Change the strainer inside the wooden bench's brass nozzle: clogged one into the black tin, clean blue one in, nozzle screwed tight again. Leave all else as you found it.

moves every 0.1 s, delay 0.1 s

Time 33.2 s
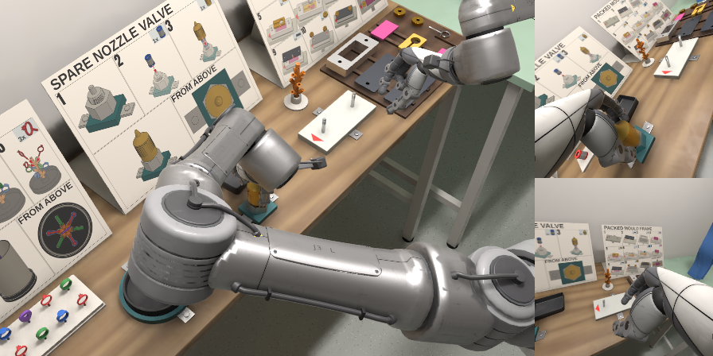C551 R557713464454588492483500598019t515526634i517576635m507547581r490544571e650684497 L497743434500600500535500406045t514480634i525419635m507419635r489456571e480648340

L502499500500500500500t500497500i500503500m500503500
Lt501495500i500504500m500505500
Li500504500
Lt501496500i500504500m500505500
Lt501497500i500504500m500505500
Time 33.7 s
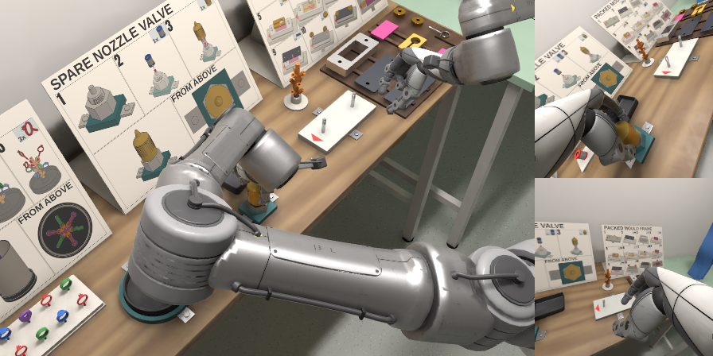C551 R557713464454588492483500598019t515526634i517576635m507547581r490544571e649684497 L497744434500600500535500407037t514476634i525423635m507423635r489456571e480648340

Lt501497500i500504500m500505500
Lt500501500i500504500m500499500
L501499499i500505500
Lt501491498i500503499m500506498
Lt502475493i498511496m499514495r500500497
Lt503472492i498512496m499515495
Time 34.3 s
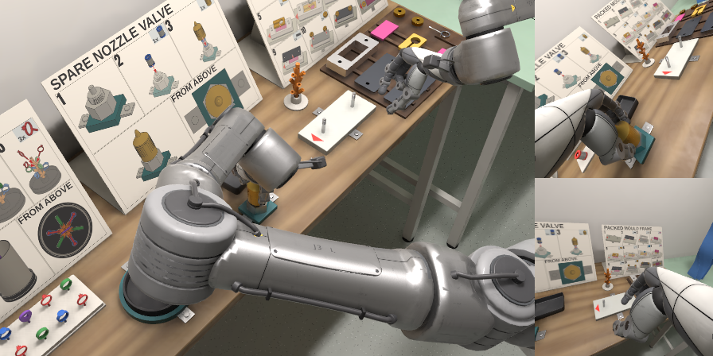C551 R557713464454588492483500598019t515526634i517576635m507547581r490544571e649684497 L497743434500600500535500406033t514475634i526427636m507424635r489456571e480648340

Lt503472491i498514496m499515495r500500497
L502498499500492500500t503470490i498515496m500515494r500500497
L502499500500477500500t502470490r500500497
L502499500500461500500t502471490r500500497
